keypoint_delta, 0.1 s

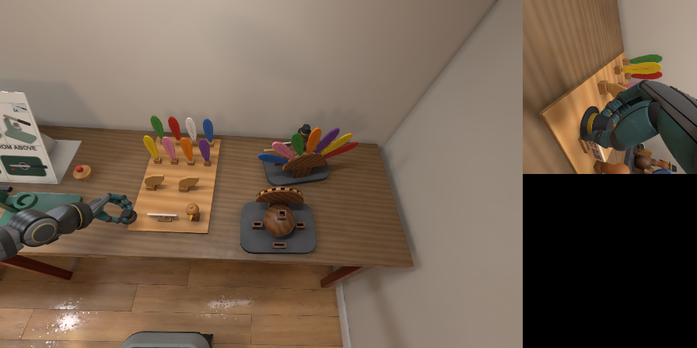R -350 676 276, 53 85 0, -5 3 100, 20, tips 13 22 105, 18 55 105, 3 54 105. Base. Camera 770, 5 85 53, 100 -6 0

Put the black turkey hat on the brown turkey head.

R514443465463518509460519480t501514496i499489496m500498499
